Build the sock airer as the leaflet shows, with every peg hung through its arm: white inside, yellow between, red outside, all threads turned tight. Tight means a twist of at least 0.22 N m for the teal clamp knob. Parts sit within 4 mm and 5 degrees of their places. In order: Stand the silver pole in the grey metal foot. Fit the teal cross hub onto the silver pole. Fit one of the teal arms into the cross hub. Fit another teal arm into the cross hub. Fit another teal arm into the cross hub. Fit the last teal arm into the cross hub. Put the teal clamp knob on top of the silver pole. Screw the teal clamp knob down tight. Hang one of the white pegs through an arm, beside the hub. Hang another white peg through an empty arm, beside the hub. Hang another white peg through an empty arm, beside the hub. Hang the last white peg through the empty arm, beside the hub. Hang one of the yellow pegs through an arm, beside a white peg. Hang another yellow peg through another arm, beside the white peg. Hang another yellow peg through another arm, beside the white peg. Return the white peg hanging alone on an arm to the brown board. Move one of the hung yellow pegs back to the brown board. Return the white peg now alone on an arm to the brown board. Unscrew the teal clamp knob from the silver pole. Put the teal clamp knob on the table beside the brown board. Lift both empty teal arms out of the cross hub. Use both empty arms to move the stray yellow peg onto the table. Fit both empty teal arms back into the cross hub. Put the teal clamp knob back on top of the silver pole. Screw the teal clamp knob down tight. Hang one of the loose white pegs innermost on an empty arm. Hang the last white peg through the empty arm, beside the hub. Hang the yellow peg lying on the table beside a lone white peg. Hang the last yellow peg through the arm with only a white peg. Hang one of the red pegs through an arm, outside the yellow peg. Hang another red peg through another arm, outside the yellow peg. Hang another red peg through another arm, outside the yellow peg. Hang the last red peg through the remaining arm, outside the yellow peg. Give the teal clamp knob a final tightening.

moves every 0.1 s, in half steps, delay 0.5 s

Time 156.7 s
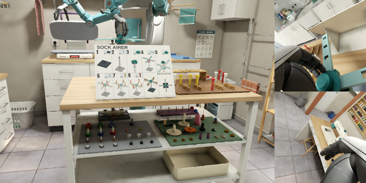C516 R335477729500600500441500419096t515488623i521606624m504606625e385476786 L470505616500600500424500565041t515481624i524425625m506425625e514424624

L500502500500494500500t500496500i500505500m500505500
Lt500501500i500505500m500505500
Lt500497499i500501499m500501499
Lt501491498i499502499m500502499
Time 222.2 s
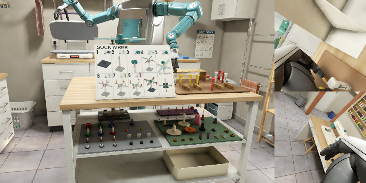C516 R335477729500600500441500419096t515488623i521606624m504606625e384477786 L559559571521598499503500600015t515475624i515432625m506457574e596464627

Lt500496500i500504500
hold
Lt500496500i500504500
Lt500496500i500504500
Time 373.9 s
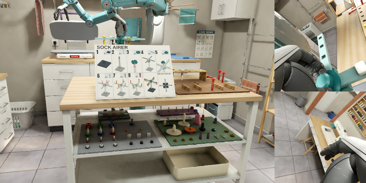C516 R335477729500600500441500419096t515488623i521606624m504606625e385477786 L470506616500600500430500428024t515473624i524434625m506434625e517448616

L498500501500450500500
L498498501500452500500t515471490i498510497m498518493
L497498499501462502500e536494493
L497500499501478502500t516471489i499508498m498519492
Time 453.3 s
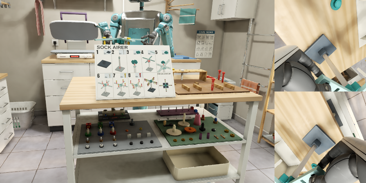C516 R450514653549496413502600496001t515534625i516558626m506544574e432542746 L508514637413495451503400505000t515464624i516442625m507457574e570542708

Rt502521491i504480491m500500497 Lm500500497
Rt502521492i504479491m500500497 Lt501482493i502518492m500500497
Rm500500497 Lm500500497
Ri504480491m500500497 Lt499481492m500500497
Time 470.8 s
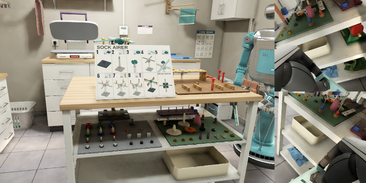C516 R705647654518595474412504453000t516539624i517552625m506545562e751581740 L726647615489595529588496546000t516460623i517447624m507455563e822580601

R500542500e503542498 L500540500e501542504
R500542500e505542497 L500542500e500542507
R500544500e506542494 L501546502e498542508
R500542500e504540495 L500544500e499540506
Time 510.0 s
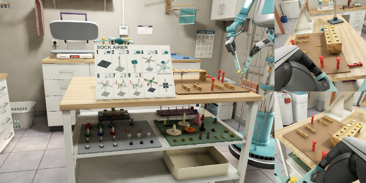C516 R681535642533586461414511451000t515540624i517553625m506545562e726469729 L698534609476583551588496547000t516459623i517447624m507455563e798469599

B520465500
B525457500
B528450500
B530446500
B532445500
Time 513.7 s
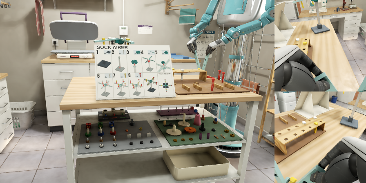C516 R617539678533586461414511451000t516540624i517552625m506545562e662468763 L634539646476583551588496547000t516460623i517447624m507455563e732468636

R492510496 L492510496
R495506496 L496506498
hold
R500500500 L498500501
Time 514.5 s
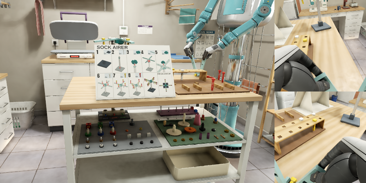C516 R611548675533586461414511451000t516540624i517552625m506545562e654464751 L628547643476583551588496547000t516460623i517447624m507455563e717464636

R495498511 L507498488
R494498513 L509498484
R495498511 L509498484
R495500511 L510498486
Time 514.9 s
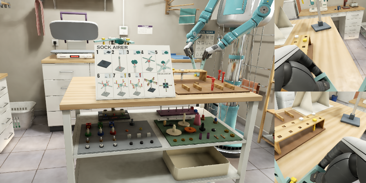C516 R611548675533586461414511451000t516540624i517552625m506545562e654464751 L627547643476583551588496547000t516460623i517447624m507455563e717463636

R495500511 L507500488
L504500492
R499498503
hold
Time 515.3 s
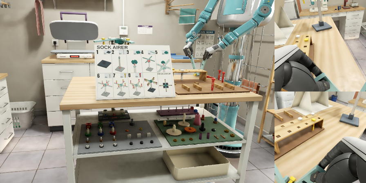C516 R610547676533586461414511451000t516540624i517552625m506545562e654464752 L628547641476583551588496547000t516460623i517447624m507455563e718464635

R500500500
hold
hold
R502484503 L503484501
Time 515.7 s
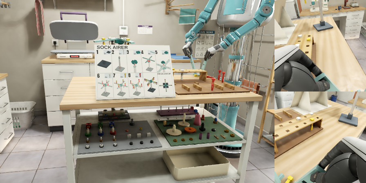C516 R609547678533586461414511451000t516540624i517552625m506545562e654464754 L630547638476582551588496547000t516460623i517447624m507455563e719464634

R506464506 L508464502
R509438513 L517440503
R511418517499502498500 L522418504502500499500
R509402525498506494500 L524400496506494498500
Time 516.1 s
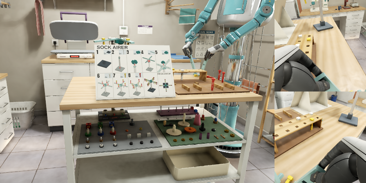C516 R609547678533586461414511451000t516540624i517552625m506545562e654464754 L630547638476582551588496547000t516460623i517447624m507455563e719464633

R506394527494512487500 L525394491513486498500
R495394532488524475500 L525396481527476497500
R488402537482534466500 L524402472537466494500
R482416538481540460500 L521416467544460494500
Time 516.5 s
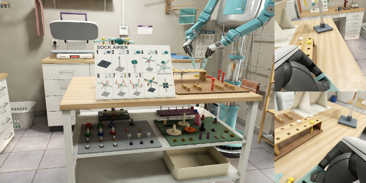C516 R610540679533586461414511451000t516540624i517552625m506545562e656466761 L631540639477583551589496546000t516460623i517447624m507455563e727464629

R478430539478542457500 L518430466546458493500
R477438537478542457500 L518438466548458492500
R476440536478542457500 L517440467548458492500
R478440532478544457500 L515440468549456494500
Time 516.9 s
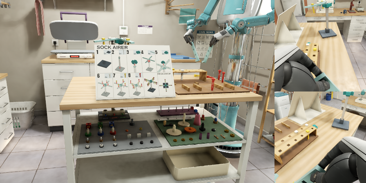C516 R611519685536581454410517459000t516540624i517552625m506545562e660467775 L637518637472578556583490555000t516460623i517447624m507455563e742465626

R481440529478544457500 L512440471546456493500
R483438521478544457500t504531484 L506438477546458493500
R484438513480544456500 L501438483546458493500
R487438502481542457500 L492438488548456492500e481508518
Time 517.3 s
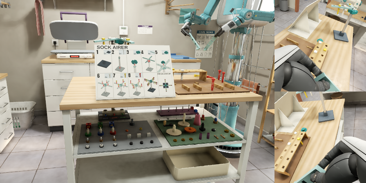C516 R607502692540561432410540483000t516540624i517552625m506545562e663466781 L640502630457559568563466570000t516460623i517447624m507455563e749466626

R489436491479542458500 L486436493548456492500
R491436482478544457500 L477434498546456493500
R492436474478544457500e500508454 L473434506546456493500
R494434466479544458500e486500468 L466434511546458493500e442500510
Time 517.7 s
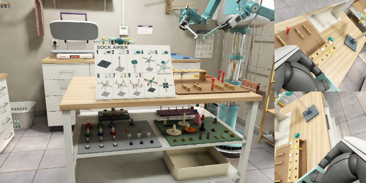C516 R603488698530537412424565502000t516539624i517552625m506545562e666467782 L642488624437538568538439569000t516460623i517447624m507455563e751467630

R496432462479544458500e476494478 L461434514545458492500e442492493
R498438461481540460500e474494472 L461436514543460493500e441488491
R498442461482536462500e474494465 L464442514542462494500e435490507
R499450467483532468500e481494460 L470452513534468494500
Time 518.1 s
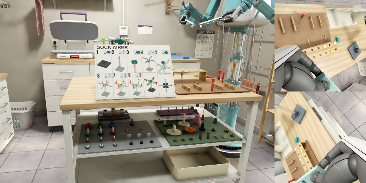C516 R599474696509517402450586510000t516539624i517552625m506545562e668469775 L639474622419521555514416553000t516460623i517447624m507455563e745469635

R498460475488526475500 L476460511527476497500
R499474484491518482500 L484472508518484498500
R499482488495510489500 L491482504511488498500
L496490501506494498500
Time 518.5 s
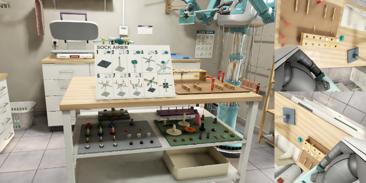C516 R597460689481504402481598508000t516539624i517552625m506545562e664469769 L631460623406511533497403524000t516460623i517447624m507455563e733468635

R501498497499502498500 L498498501
hold
hold
hold
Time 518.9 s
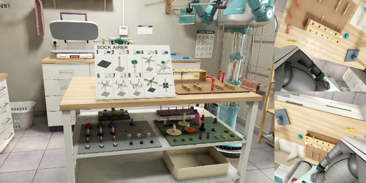C516 R596451683462501407501600500000t516539624i517552625m506545562e661468761 L626451625402509517491400503000t516460623i517447624m507455563e722466639

R500502500 L500502500
R500510500e500510500 L500510500e502512499
R500522500e498522501 L500522500e502524499
R500534500e498536501 L500534500e500536500
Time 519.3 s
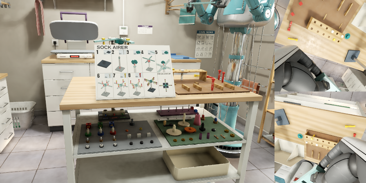C516 R596450683460500408503600499000t516539624i517552625m506545562e661468759 L625450625401510514490400500000t516460623i517447624m507455563e720466640

R500542500e500542500 L500542500e501542502
R500552500e506546501 L500552500e505546504
R500554500e507546503 L500554500e508546504
R500548500e503544501 L502548499e504544502
R500542500e500542500 L500542500e500544500
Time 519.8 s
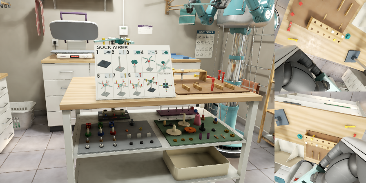C516 R596452683460500408503600499000t516539624i517552625m506545562e661470759 L625453625401510514490400500000t516460623i517447624m507455563e720468640

R500540500e500542500 L500540500e500542500
R500540500e499542498 L500538500e500542500
R500542500e500542500 L500540500e500542500
R500540500e497542499 L500540500e499542498
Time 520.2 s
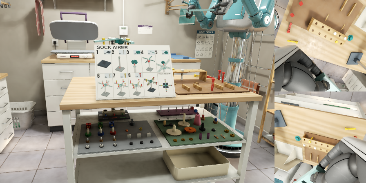C516 R596463682460500408503600499000t516539624i517552625m506545562e662479759 L625463625401510514490400500000t516460623i517447624m507455563e721478640

R500540500e497542499 L500542500e500542500
R500542500e499542498 L500542500e500542500
R500542500e500542500 L500542500e500542500
R500540500e500542500 L500540500e500542500
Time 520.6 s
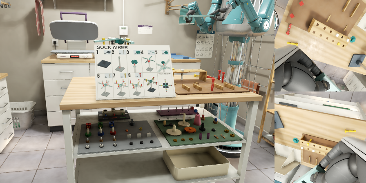C516 R596472682460500408503600499000t516539624i517552625m506545562e662488759 L625472625401510514490400500000t516460623i517447624m507455563e721487640

R500538500e497542499 L500540500e499542498
R500542500e499544498 L500542500e500544500
R500544500e500544500 L500542500e500544500
R500542500e500544500 L500542500e500544500
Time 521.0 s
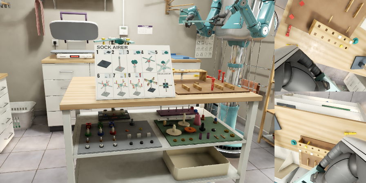C516 R596481682460500408503600499000t516539624i517552625m506545562e662497759 L625481625401510514490400500000t516460623i517447624m507455563e721495640

R501536502e496542498 L500538500e496542498
R500528500e491540497 L500528500e492540496
R500518500e493526497 L500516500e493524497
hold
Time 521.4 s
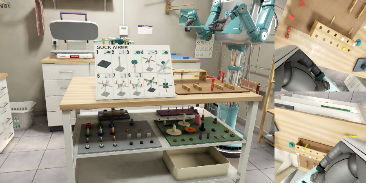C516 R596489682460500408503600499000t516539624i517552625m506545562e662506759 L625490625401509514490400500000t516460623i517447624m507455563e721504640

hold
hold
hold
hold
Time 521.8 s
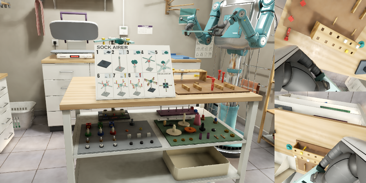C516 R596497683460500408503600499000t516539624i517552625m506545562e661515759 L625497625401509514490400500000t516460623i517447624m507455563e720513640

R500500500 B500499501
B499493505
B498483513
B497473520
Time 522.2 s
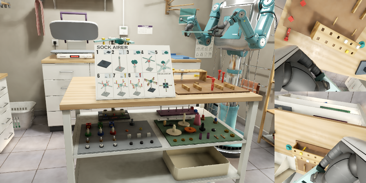C516 R596498683460500408503600499000t516539624i517552625m506545562e661516759 L625498625401509514490400500000t516460623i517447624m507455563e720514639

B496464527
B495456533
B494449539
B494443543
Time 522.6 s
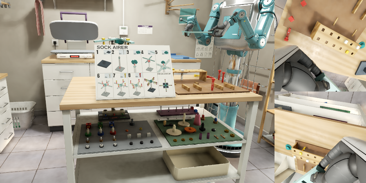C516 R596498682461501408503600499000t516539624i517552625m506545562e660516759 L626498625401509513490400500000t516460623i517447624m507455563e720514641

Rt506532484 B494438546
B494435549
B493434551
B493433551
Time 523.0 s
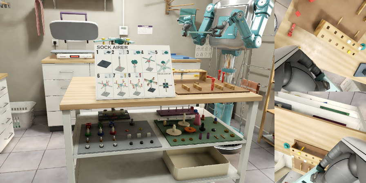C516 R593498687470501405503600499000t516539624i517552625m506545562e651516768 L627498633401509504490400499000t516460623i517447624m507455563e720514654

B494434550
B494437548
B494441544
B495447540
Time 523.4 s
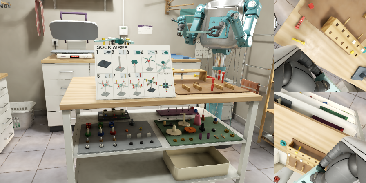C516 R586498695484500401504600500000t516539624i517552625m506545562e633516782 L628498646401510490491400498000t516460623i517447624m507455563e717514679

B495453536
B496461530
B496469523
B497479516
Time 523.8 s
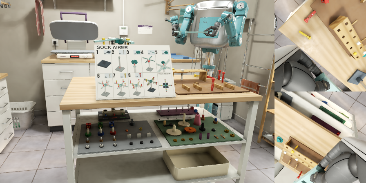C516 R579498701499500400504600500000t516539624i517552625m506545562e612516795 L627498659404510475491400497000t516460623i517447624m507455563e710514706

B498489509
B501496503
B503495502
B507490503
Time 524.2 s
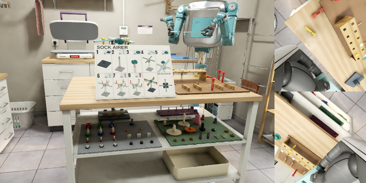C516 R573498704509500400504600501000t516539624i517552625m506545562e595516802 L626498668407510465491400496000t516460623i517447624m507455563e703514724

B511483505
B514476506
B518471508
B521466509
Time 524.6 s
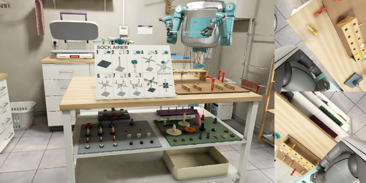C516 R572498705511500401503600501000t516539624i517552625m506545562e590516803 L625498669408509463492400495000t516460623i517447624m507455563e700514729

B524462511
B527457512
B530453513
B533450514
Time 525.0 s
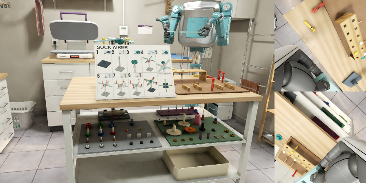C516 R563498703513500401503600501000t516539624i517552625m506545562e582516802 L618498669408509462492400495000t516460623i517447624m507455563e693514729

B535447515
B536444516
B537443516
B538442517
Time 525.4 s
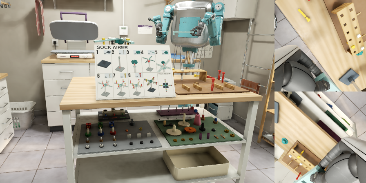C516 R546498699516500401503600501000t516539624i517552625m506545562e562516799 L601498667409509459492400495000t516460623i517447624m507455563e676514730

B539440517
B539440517
B539441517
B538442517
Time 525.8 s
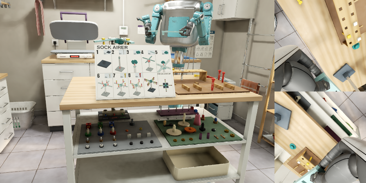C516 R522498693521500402503600501000t516539624i517552625m506545562e534516793 L579498663412510454492400495000t516460623i517447624m507455563e651514730

B537443516
B535445515
B533448514
B531451514
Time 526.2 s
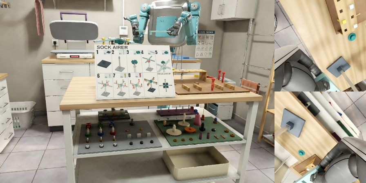C516 R496498684526500403503600501000t516539624i517552625m506545562e503516785 L554498657414510450492400494000t516460623i517447624m507455563e623514728

B529455513
B527459512
B524463510
B520468509
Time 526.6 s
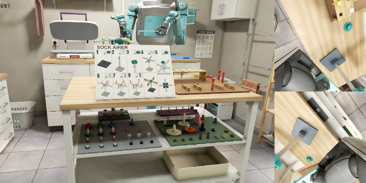C516 R472498675531500405503600502000t516539624i517552625m506545562e474516776 L531498651417510446493400494000t516460623i517447624m507455563e596514725

B516474507
B513480506
B510485504
B506491503
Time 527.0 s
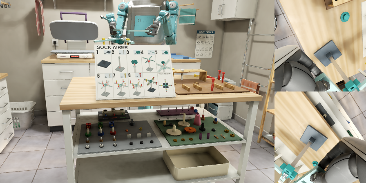C516 R453498667534500406503600502000t516539624i517552625m506545562e450516768 L514498646419510442493400494000t516460623i517447624m507455563e575514722

hold
hold
hold
hold
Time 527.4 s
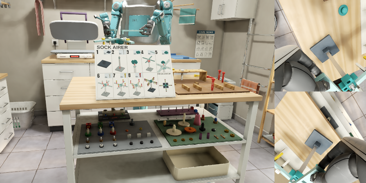C516 R443498663536500407503600502000t516539624i517552625m506545562e437516763 L504498642420510441493400493000t516460623i517447624m507455563e562514719

hold
R506504487502498499500 L502502489502500499500
R515506476 L510506479504500499500
R520510462504496499500 L514510471504498499500
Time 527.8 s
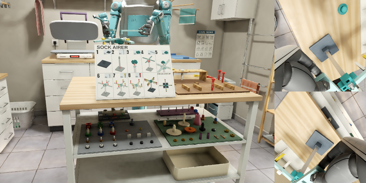C516 R443498662537500407503600502000t516539624i517552625m506545562e434516762 L504498642420510440493400493000t516460623i517447624m507455563e560514719

R523514458506494498500 L512512471504498499500
R520516462 L508512473503498498500
R518518469503496498500 L507514478503498498500
R513518479 L506516487
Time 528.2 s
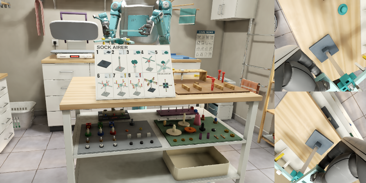C516 R443498661537501407504600502000t516539624i517552625m506545562e434516761 L504498641420510441493401493000t516460623i517447624m507455563e560514718

R506516491 L502514492t506476489
R502510499 L501508497
R500504500
hold
